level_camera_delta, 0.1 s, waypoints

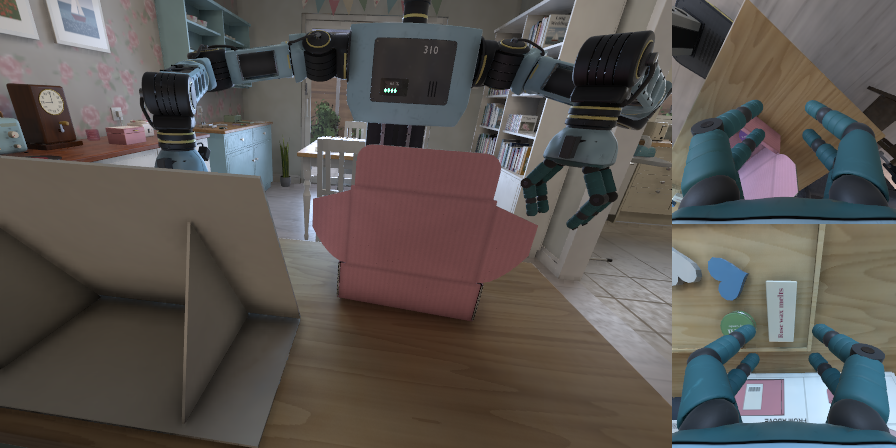R -275 226 543, 0 100 0, 99 0 -13, 58, tips 18 -37 131, 19 37 131, -19 37 131, -19 -37 131. L 375 152 465, 0 100 0, 53 0 -85, 43, tips 19 30 131, 19 -30 131, -19 -30 131, -19 30 131. Base. Camera 323, 2 38 92, 100 -5 0

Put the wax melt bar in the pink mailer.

R503531522500500500501t500499500i500501500m500500500 L500500500501499501501t500500500i500500500m500499500r500501500 B501500500
